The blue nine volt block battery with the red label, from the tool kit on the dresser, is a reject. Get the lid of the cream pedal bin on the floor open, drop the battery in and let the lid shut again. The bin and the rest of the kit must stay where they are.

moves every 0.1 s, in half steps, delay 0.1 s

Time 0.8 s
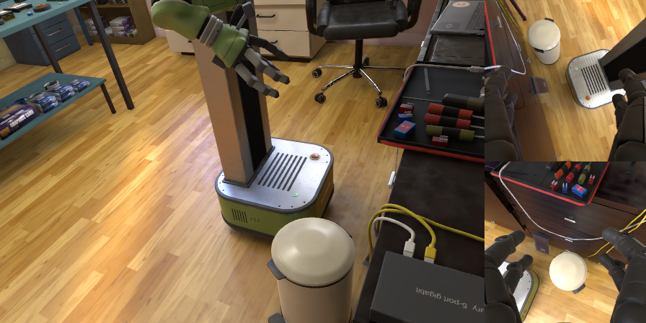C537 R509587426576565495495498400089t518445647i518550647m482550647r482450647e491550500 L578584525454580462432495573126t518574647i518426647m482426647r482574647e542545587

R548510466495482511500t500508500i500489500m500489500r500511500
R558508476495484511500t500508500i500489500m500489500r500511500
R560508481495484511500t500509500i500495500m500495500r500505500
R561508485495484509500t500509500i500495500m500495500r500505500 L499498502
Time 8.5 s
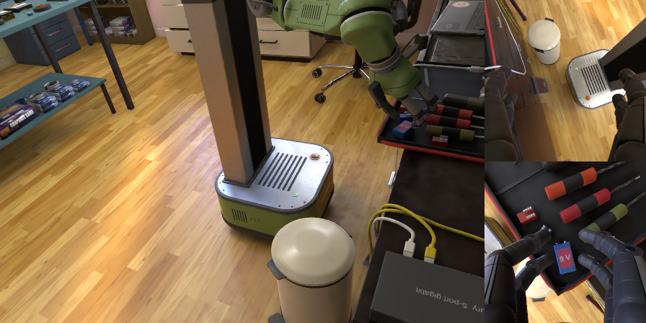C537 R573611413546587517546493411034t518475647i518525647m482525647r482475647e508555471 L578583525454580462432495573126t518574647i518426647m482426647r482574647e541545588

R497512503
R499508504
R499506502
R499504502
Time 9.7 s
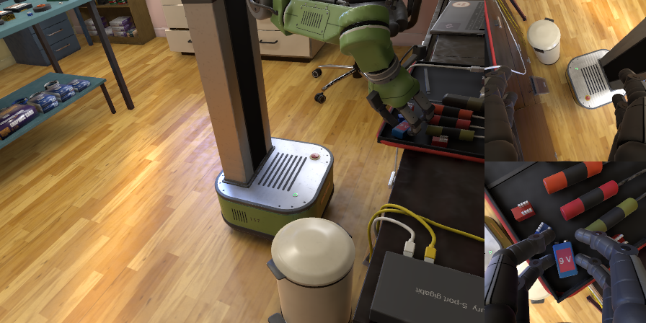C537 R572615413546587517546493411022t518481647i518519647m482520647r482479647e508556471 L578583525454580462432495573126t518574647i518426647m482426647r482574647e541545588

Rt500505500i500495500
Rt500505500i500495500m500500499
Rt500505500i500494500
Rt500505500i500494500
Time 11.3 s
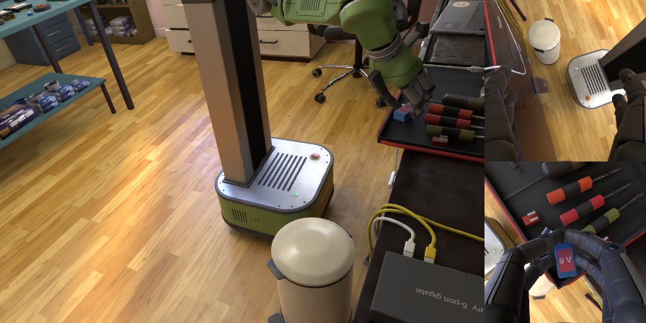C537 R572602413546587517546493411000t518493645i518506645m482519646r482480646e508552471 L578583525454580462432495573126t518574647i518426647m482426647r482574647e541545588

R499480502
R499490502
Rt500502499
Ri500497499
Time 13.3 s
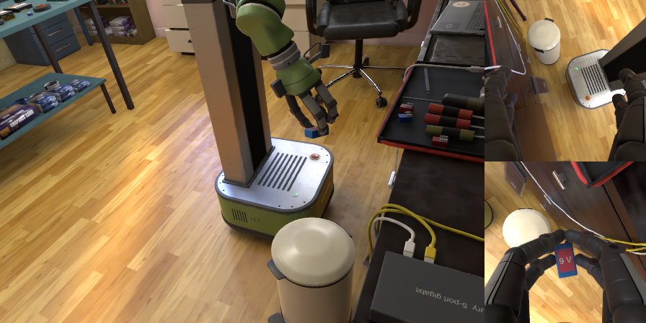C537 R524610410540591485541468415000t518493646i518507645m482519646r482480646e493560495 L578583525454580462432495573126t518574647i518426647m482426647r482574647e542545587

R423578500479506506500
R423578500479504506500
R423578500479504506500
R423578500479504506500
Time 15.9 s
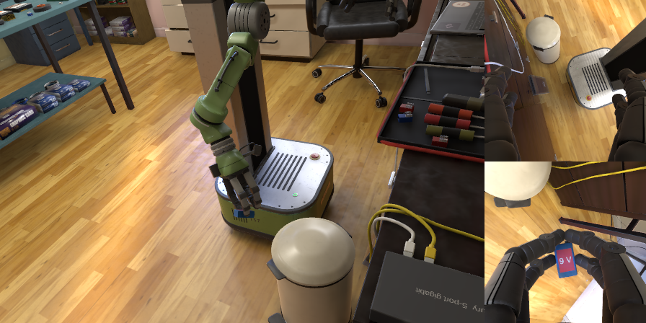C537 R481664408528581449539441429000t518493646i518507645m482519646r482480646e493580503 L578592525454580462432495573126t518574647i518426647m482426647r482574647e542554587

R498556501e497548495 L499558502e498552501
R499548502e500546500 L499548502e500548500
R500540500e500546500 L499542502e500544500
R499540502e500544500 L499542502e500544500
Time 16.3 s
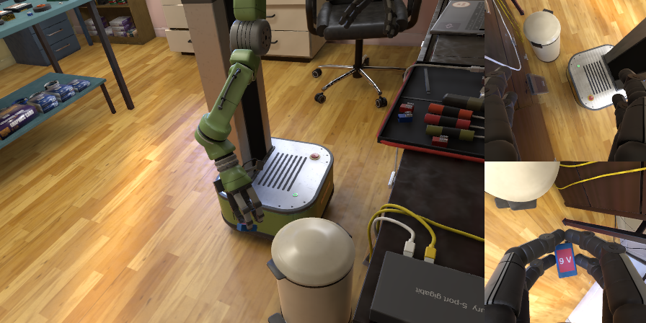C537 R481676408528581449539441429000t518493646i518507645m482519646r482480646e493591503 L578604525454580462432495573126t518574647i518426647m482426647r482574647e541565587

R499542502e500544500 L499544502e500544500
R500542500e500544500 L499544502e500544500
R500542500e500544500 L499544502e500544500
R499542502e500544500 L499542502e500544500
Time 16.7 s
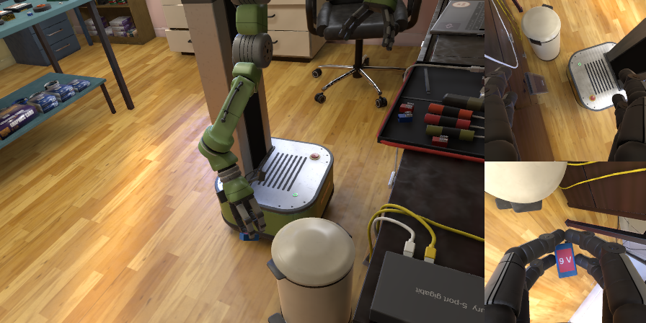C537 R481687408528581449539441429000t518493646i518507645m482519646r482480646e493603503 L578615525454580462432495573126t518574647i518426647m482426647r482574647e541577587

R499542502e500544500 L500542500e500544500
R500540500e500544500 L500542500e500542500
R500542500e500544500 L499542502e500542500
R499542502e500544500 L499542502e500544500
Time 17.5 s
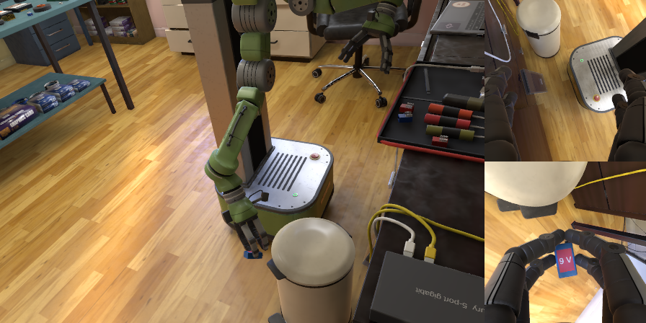C537 R481705408528581449539441429000t518493646i518507645m482519646r482480646e493620503 L578633525454580462432495573126t518574647i518426647m482426647r482574647e541594587

R499530502e503542505 L500532500e500538500
R500520500e503534505 L499522502e500530500
R500512500e501518502 L499512502
hold
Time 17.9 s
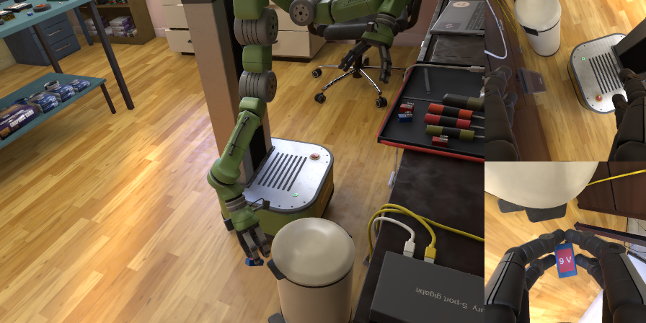C537 R481712408528581448539441429000t518493646i518507645m482519646r482480646e493630504 L578641525454580462432495573126t518574647i518426647m482426647r482574647e542603587

hold
hold
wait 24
Ri500504500
Ri500506501
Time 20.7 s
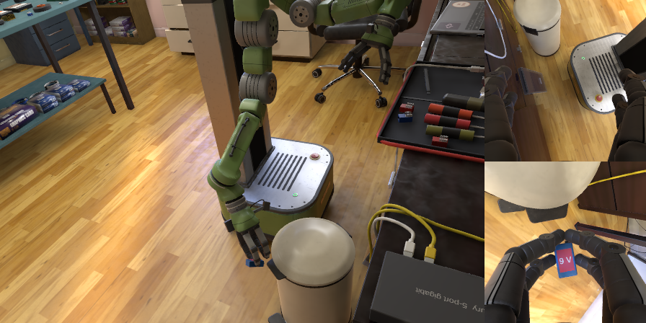C537 R481712408528581449539441429000t518493646i518507646m482519646r482480646e493629503 L578641525454580462432495573126t518574647i518426647m482426647r482574647e542603587

Ri500509503
Ri500509503
Ri500509503
Ri500510502
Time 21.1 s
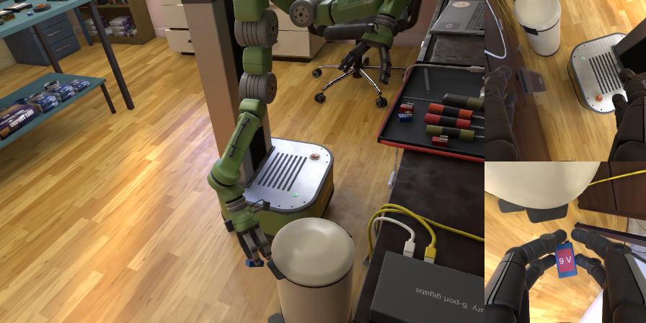C537 R481712408528581449539441429006t518495645i518517648m482519646r482480646e493629503 L578641525454580462432495573126t518574647i518426647m482426647r482574647e542603587

Ri500510502
Ri500510502
Ri500510501
Ri500510501
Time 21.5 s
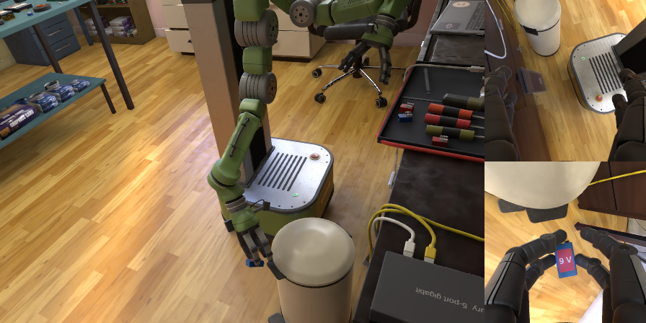C537 R481712408528581449539441429019t518495645i518530651m482519646r482480646e493629503 L578641525454580462432495573126t518574647i518426647m482426647r482574647e542603587

Ri500510501
Ri500510500
Ri500504499
Ri500510500
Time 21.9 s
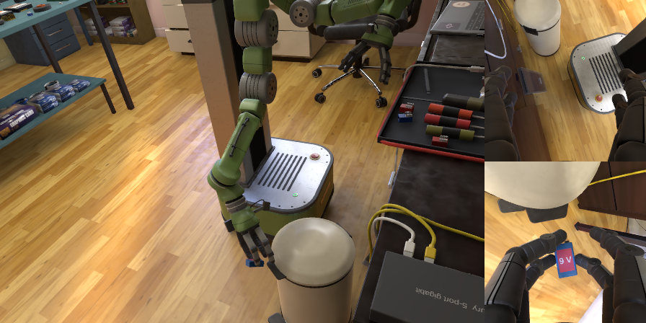C537 R481712408528581449539441429029t518495645i518540652m482519646r482480646e493629503 L578641525454580462432495573126t518574647i518426647m482426647r482574647e542603587

Ri500510500
Ri500510499
Ri500510499
Ri500510499
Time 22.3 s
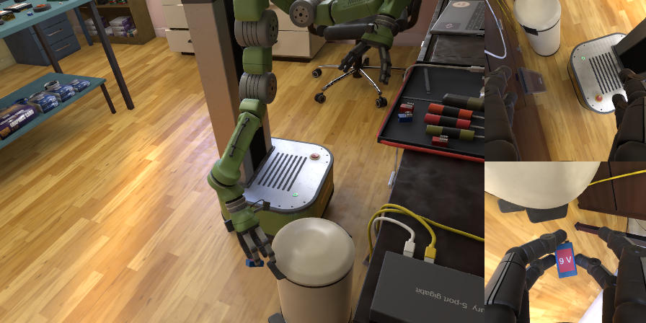C537 R481712408528581449539441429041t518495645i518552651m482519646r482480646e493629503 L578641525454580462432495573126t518574647i518426647m482426647r482574647e542603587

Ri500510498
Ri500510498
Ri500510498
Ri500510497
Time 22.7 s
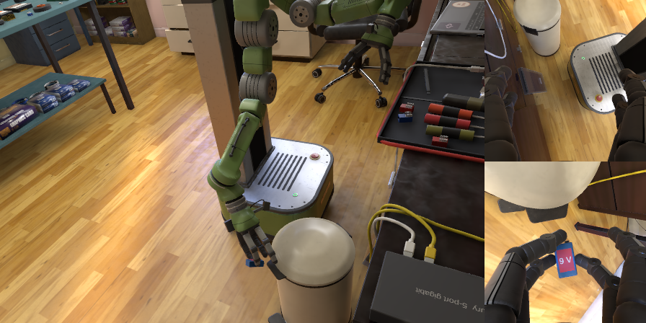C537 R481712408528581449539441429054t518495645i518565649m482519646r482480646e493629503 L578641525454580462432495573126t518574647i518426647m482426647r482574647e542603587

hold
hold
R496508501
R492520500
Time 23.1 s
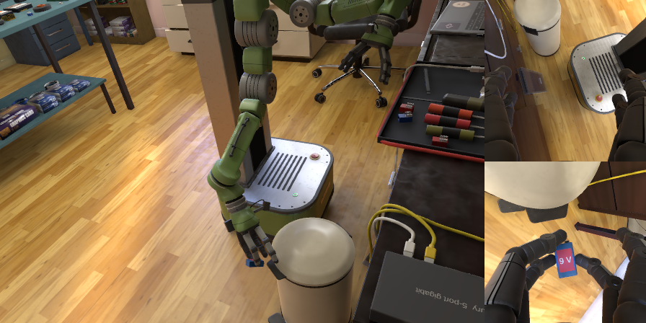C537 R480713408528581449539441429060t518495645i518571647m482519646r482480646e493630503 L578641525454580462432495573126t518574647i518426647m482426647r482574647e542603587

R488536498
R486550498
R488558498
R494560500
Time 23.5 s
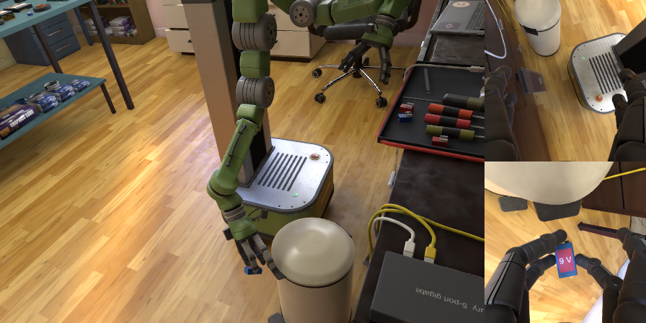C537 R478722407529581448539441429060t518495645i518571647m482519646r482480646e490630499 L578641525454580462432495573126t518574647i518426647m482426647r482574647e542603587

R503552503
R510540507
R516522511
R519506512
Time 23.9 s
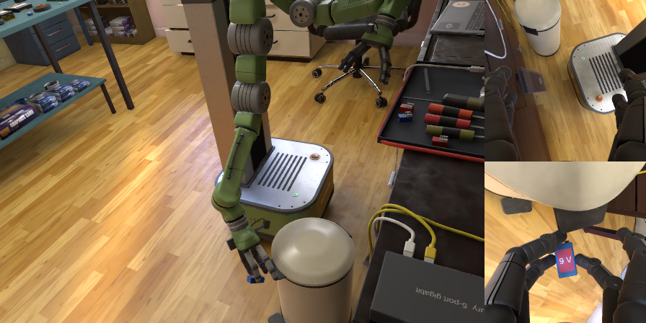C537 R479733408528581449539441429060t518495645i518571647m482519646r482480646e487631492 L578641525454580462432495573126t518574647i518426647m482426647r482574647e542603587

R517498512
R512496508
R505498504
hold
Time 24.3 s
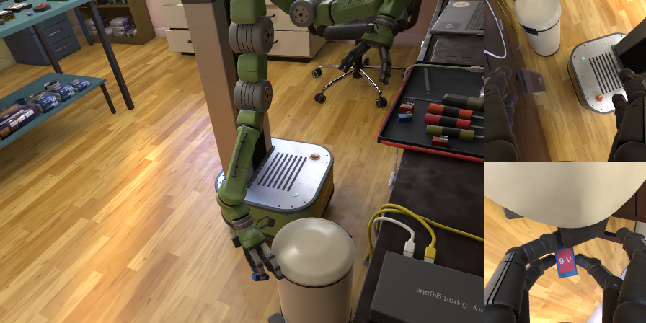C537 R482733410528581449539441429060t518495645i518571647m482519646r482480646e489631495 L578641525454580462432495573126t518574647i518426647m482426647r482574647e542603587

hold
hold
R500492500
R499484502
R499472502501500496500
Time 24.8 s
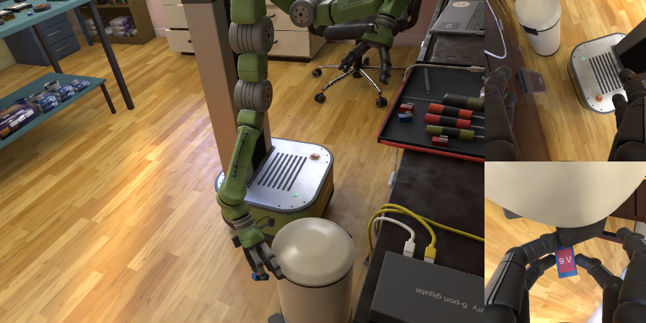C537 R482732410528581449539441429060t518495645i518571647m482519646r482480646e489631495 L578641525454580462432495573126t518574647i518426647m482426647r482574647e542603587

R502460501502498494500i500510496
R504450501504496493500
R505438504505494489500i500510496
R511422505507492485500i500509495
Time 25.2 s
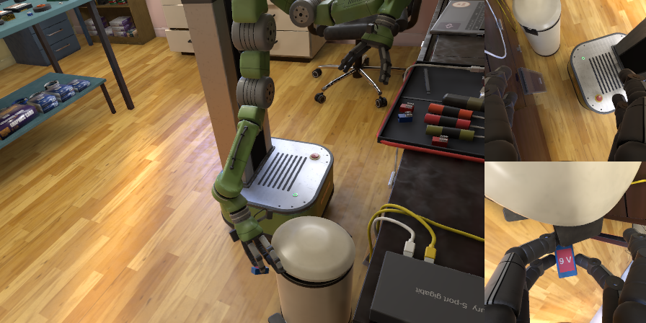C537 R483721411534581452538441428070t518494645i518580643m482519646r482480646e491630500 L578641525454580462432495573126t518574647i518426647m482426647r482574647e542603587

R520408510507490483500i500509495
R529402515508490481500i500509494
R537402517506490479500
R544404522507490477500
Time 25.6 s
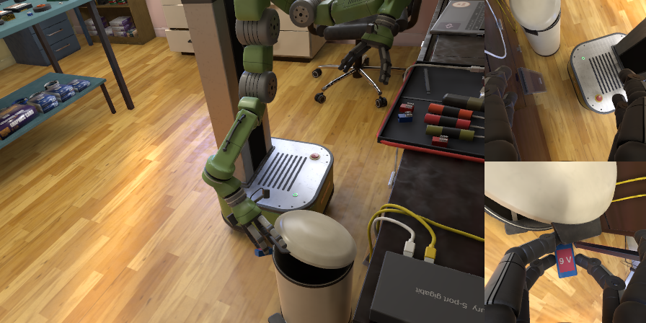C537 R490701414547578459535441428080t518494646i518590637m482519646r482480646e494628505 L578641525454580462432495573126t518574647i518426647m482426647r482574647e542603587

R551408526507490477500
R560416531507490477500
R565424534507488477500
R571432536505488476500
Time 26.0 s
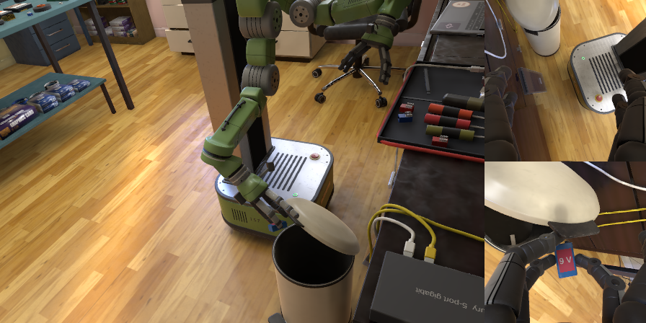C537 R500685419559573465531440427082t518494646i518592636m482519646r482480646e496626509 L578641525454580462432495573126t518574647i518426647m482426647r482574647e542603587

R576438540505490476500
R581446543505492476500
R585454544505492476500
R583464544503492476500
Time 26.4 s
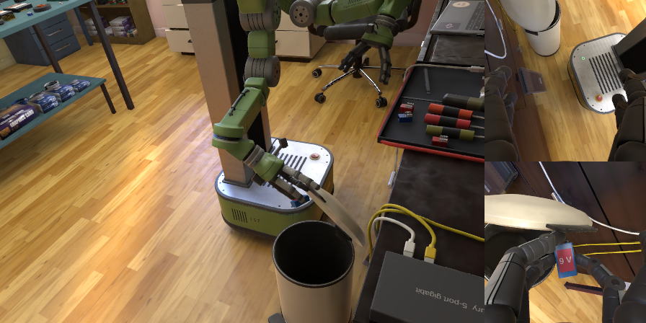C537 R519671430573563473526438426082t518494646i518592636m482519646r482480646e498622519 L578641525454580462432495573126t518574647i518426647m482426647r482574647e542603587

R578472540503492478500
R563482534503494482500i500504498
R545490524502496486500
R530496517i500504498
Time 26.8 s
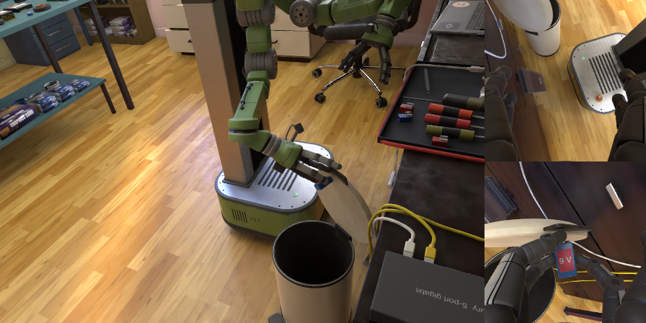C537 R533667437581554478521437426084t518495645i518595634m482519646r482480646e497621525 L578641525454580462432495573126t518574647i518426647m482426647r482574647e542603587

R517498512500498494500i500504497
R508498507i500504497
Ri500504497
hold
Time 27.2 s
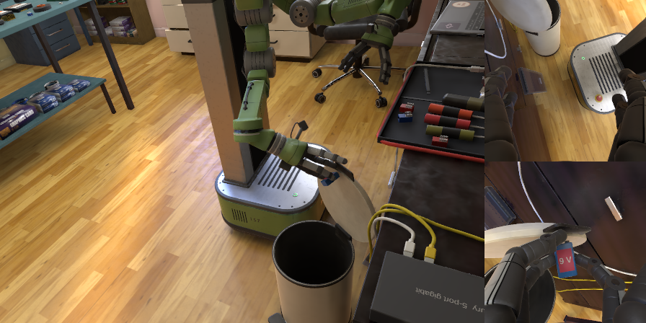C537 R536666438583552478520436426088t518495645i518599632m482519646r482480646e496620527 L578641525454580462432495573126t518574647i518426647m482426647r482574647e542603587

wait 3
R499500498
hold
R500500500
hold
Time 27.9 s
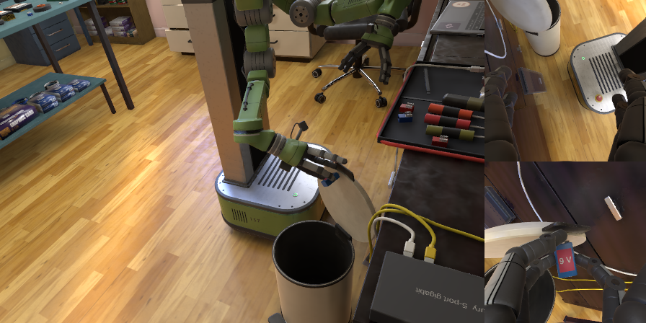C537 R536666438583552478520436426089t518495645i518601630m482519646r482480646e496620526 L578641525454580462432495573126t518574647i518426647m482426647r482574647e542603587

hold
R487498494
R473502486
R459516477503502505500
R452536471506502508500
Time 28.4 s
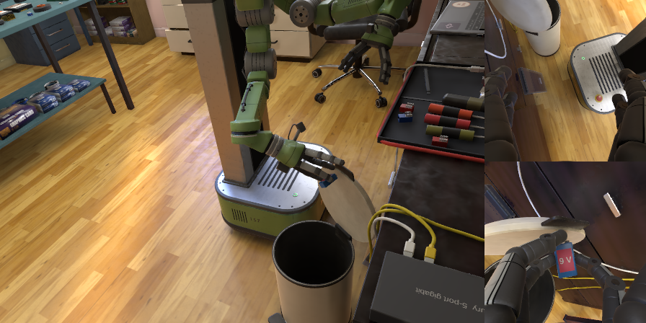C537 R532667436583552478520436426089t518495645i518601630m482519646r482480646e497621522 L578641525454580462432495573126t518574647i518426647m482426647r482574647e542603587

R462564474509504513500
R479588481511506520500
R488596486512508522500
R489598488512510522500
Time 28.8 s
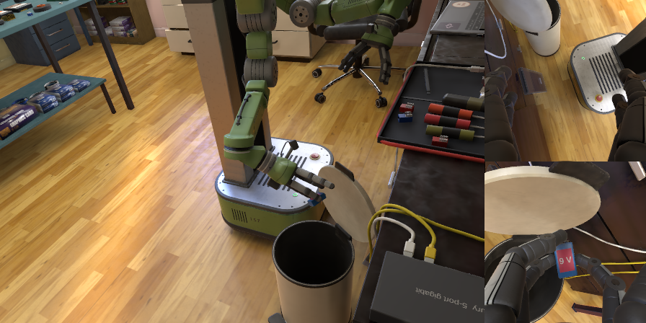C537 R526680431577560479524443421089t518495645i518601630m482519646r482480646e496624516 L578641525454580462432495573126t518574647i518426647m482426647r482574647e542603587

R489600488511508524500
R489598486511508524500
R489594486510508522500
R489586488509508519500
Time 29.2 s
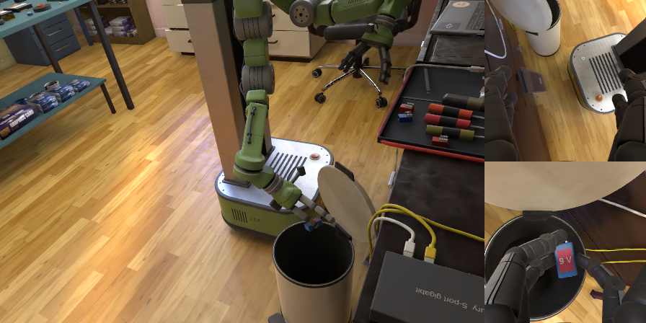C537 R523702428565574482527455415089t518495645i518601630m482519646r482480646e493627510 L578641525454580462432495573126t518574647i518426647m482426647r482574647e542603587

R492564493507506517500
R495540496505504512500
R496520499
hold
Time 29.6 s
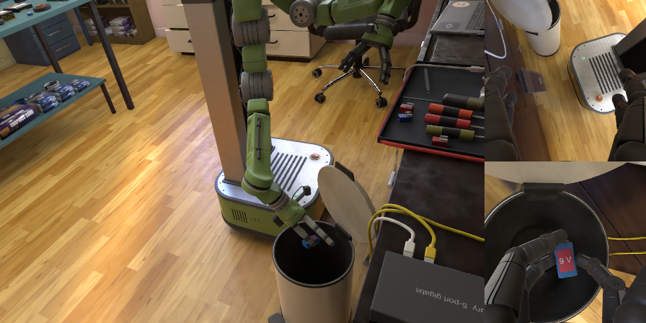C537 R521718426555582484528463411089t518495645i518601630m482519646r482480646e492629503 L578641525454580462432495573126t518574647i518426647m482426647r482574647e542603587

hold
R500498500
Rt500491502i500495505m500505500r500495500
Rt500493500i500492506m500504499r500496499
Rt500493500i500492507m500504499r500496499
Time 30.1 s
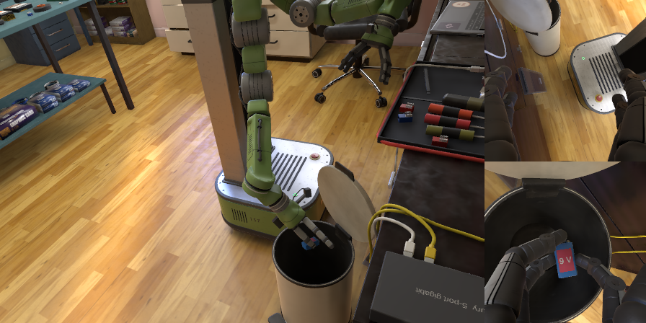C537 R521718426555582484528463411093t518491646i518599632m482521646r482478646e492629503 L578641525454580462432495573126t518574647i518426647m482426647r482574647e542603587

Rt500492500i500491506m500506500r500494500
Rt500490501i500491506m500507501r500493501
Rt500490501i500491506r500495501
Rt500490500i500491505
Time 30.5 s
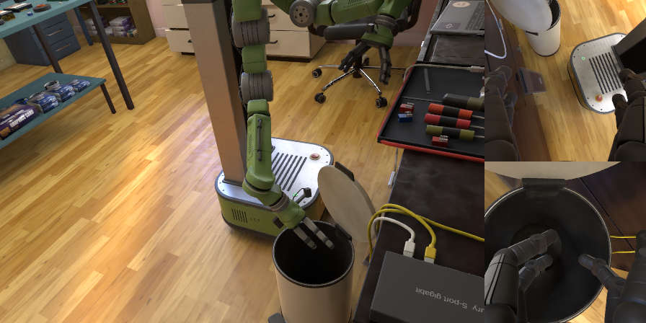C537 R521718426555582484528463411092t518480646i518588640m482528646r482472646e492629503 L578641525454580462432495573126t518574647i518426647m482426647r482574647e542603587

Rt500492500i500491505
Ri500491505
Ri500490504
Ri500490504
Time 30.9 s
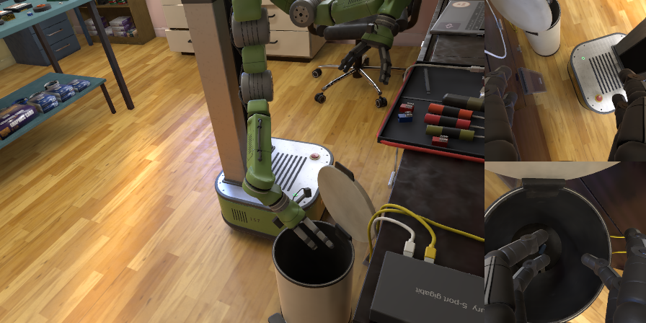C537 R521718426555582484528463411092t518471646i518579646m482529646r482471647e492629503 L578641525454580462432495573126t518574647i518426647m482426647r482574647e542603587

Ri500490504
Ri500490503
R500496500i500491503
R503482503504498501500
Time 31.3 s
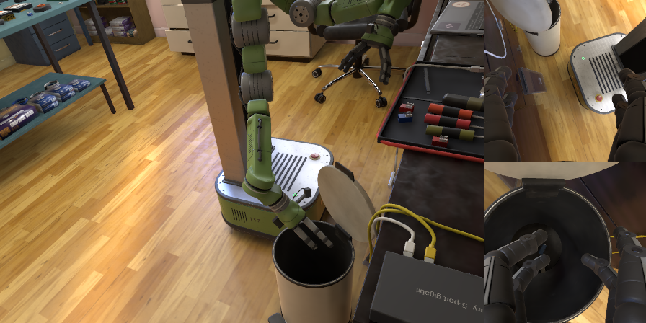C537 R521718426555582484528463411078t518471646i518565651m482529646r482471647e492629503 L578641525454580462432495573126t518574647i518426647m482426647r482574647e542603587

R509462505508496500500i500495501
R515434507511494499500i500497500
R520414508515492498500i500498500
R524402509517490499500i500497500
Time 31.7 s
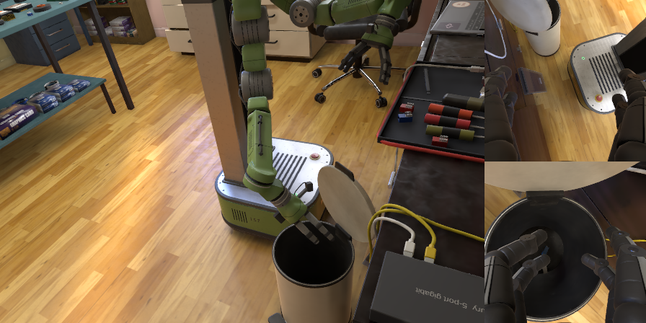C537 R523710427555583489531468411072t518471646i518559652m482529646r482471647e492627504 L578641525454580462432495573126t518574647i518426647m482426647r482574647e542603587

R524396509520490498500i500496500
R526394512520490498500
R526394510520488498500i500496500
R526394510521488498500i500496500
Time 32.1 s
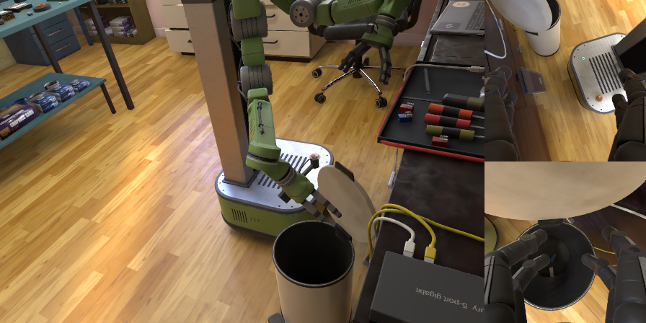C537 R529686430555583505537481409068t518471646i518554652m482529647r482471647e492622502 L578641525454580462432495573126t518574647i518426647m482426647r482574647e542603587

R524392509521488498500i500496500
R526394512521488498500i500496500e503470461
R529398513520490498500i500496500
R547414523517492499500i500496500
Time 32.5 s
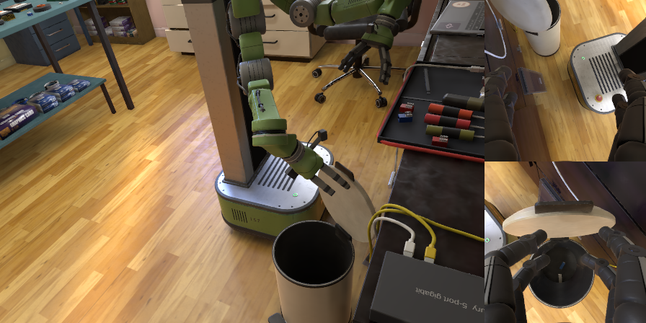C537 R535663433555581521545494411063t518471646i518550652m482529647r482471647e493615495 L578641525454580462432495573126t518574647i518426647m482426647r482574647e542603587

R567438535513492500500i500496500
R582466546
R587490549i500497499
R573518541
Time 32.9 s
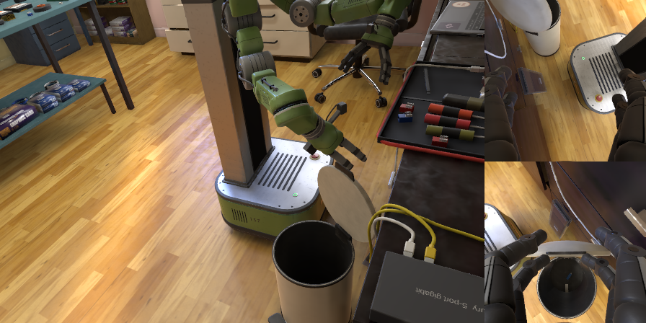C537 R550652441553580529548500412059t518471646i518546652m482529647r482471647e494612496 L578641525454580462432495573126t518574647i518426647m482426647r482574647e542603587

R546542526i500498499
R509550505i500497499
R473544486i500496499
R447524474i500496499
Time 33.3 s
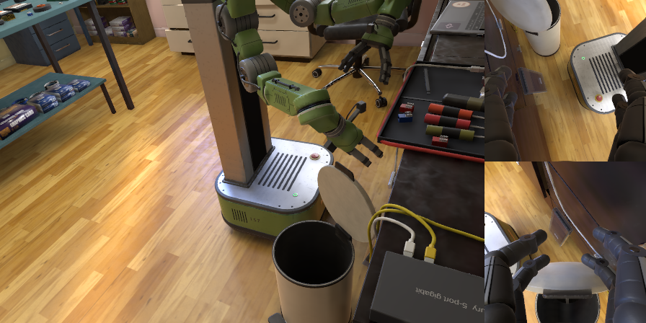C537 R557660444553579530548500412055t518471646i518542651m482529647r482471647e494616497 L578641525454580462432495573126t518574647i518426647m482426647r482574647e542603587

R436506468i500496499
R431502465i500496499
R431506465500500500500i500496499
R433510465i500496499
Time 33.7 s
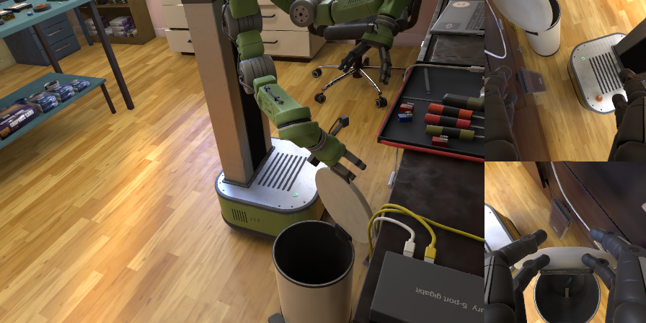C537 R543663437554579530548500412050t518471646i518537650m482530647r482471647e494615493 L578641525454580462432495573126t518574647i518426647m482426647r482574647e542603587

R435514466i500497499
R439518467i500497499
R444520471i500497499
R458516479i500497499
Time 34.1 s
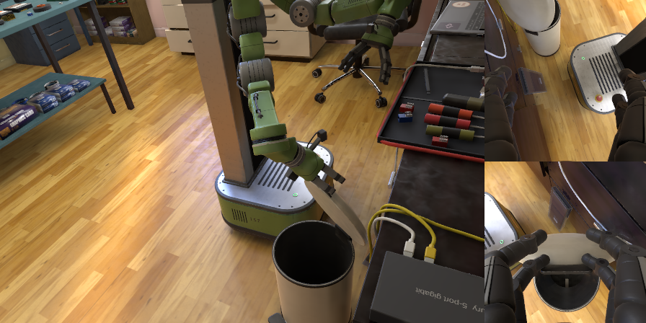C537 R529667429555578530548500412046t518471646i518533648m482530647r482470647e492614487 L578641525454580462432495573126t518574647i518426647m482426647r482574647e542603587

R474510488i500497499
R487502494i500498499
hold
hold
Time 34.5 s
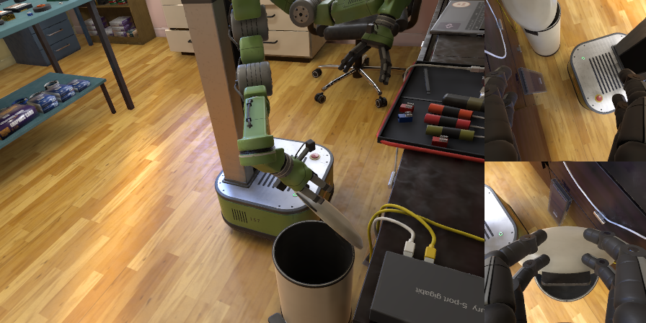C537 R524669427554579530548500412043t518471646i518530647m482530647r482470647e492614485 L578641525454580462432495573126t518574647i518426647m482426647r482574647e542603587

hold
hold
hold
R498490501t500496500i500504500m500504500r500496500
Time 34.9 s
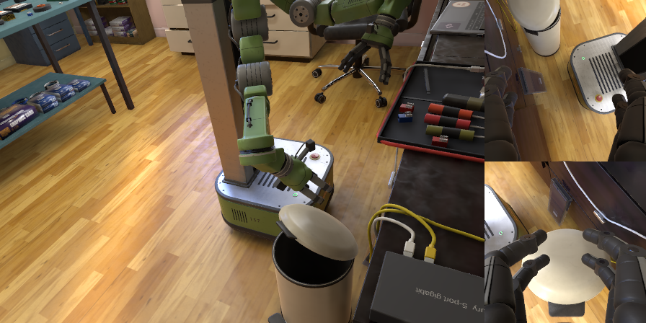C537 R524669427554579530548500412043t518471646i518529647m482530647r482470647e492614485 L578641525454580462432495573126t518574647i518426647m482426647r482574647e542603587

R494476498t500492500i500508500m500507500r500493500
R492460498r500493500
R490452497t500496500
R490458497
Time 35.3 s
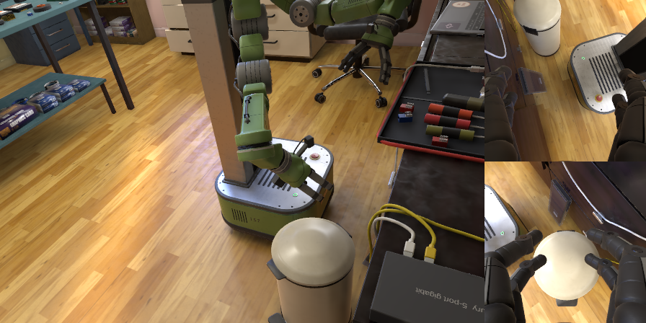C537 R523663426554579529548500412057t518463646i518536647m482536647r482464647e492611484 L578641525454580462432495573126t518574647i518426647m482426647r482574647e542603587

R494472498
R498484499
hold
hold
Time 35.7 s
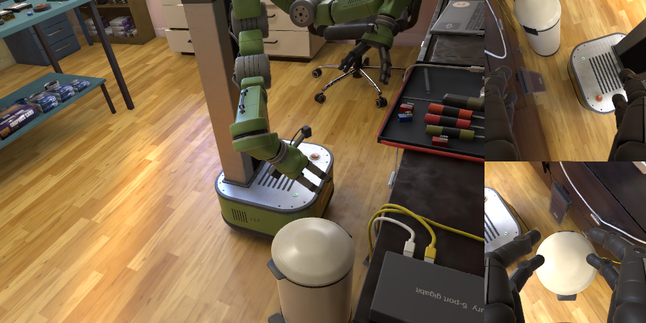C537 R522657425554579529548500412058t518463646i518537647m482536647r482463647e492608484 L578641525454580462432495573126t518574647i518426647m482426647r482574647e542603587

hold
hold
hold
hold
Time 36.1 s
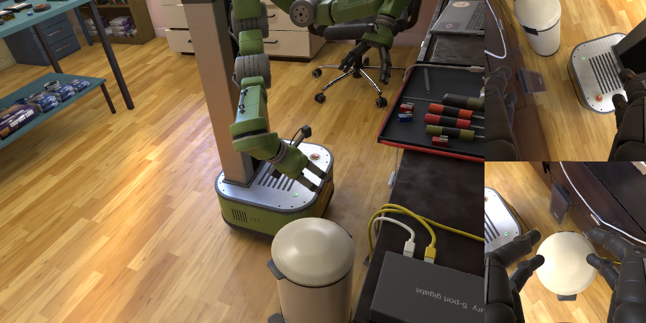C537 R522657426554579530548500412058t518463646i518537647m482536647r482463647e491608484 L578641525454580462432495573126t518574647i518426647m482426647r482574647e542603587

hold
hold
hold
hold
